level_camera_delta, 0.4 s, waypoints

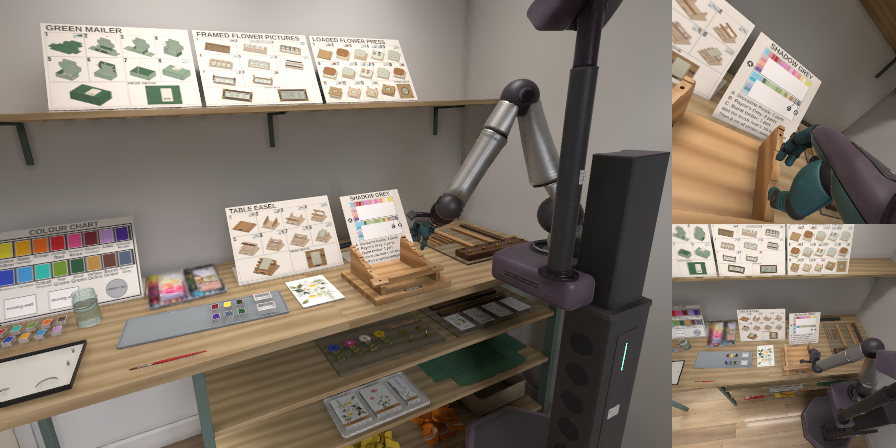R 272 428 1222, -7 95 29, -15 -30 94, 35, tips 15 22 124, 24 72 125, 6 73 125, -10 40 66, -22 40 59. Base. Camera 580, -1 27 96, 100 4 0

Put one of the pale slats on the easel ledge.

R588500657488555499501t500500500i500500500m500500500l500500500 B500500500
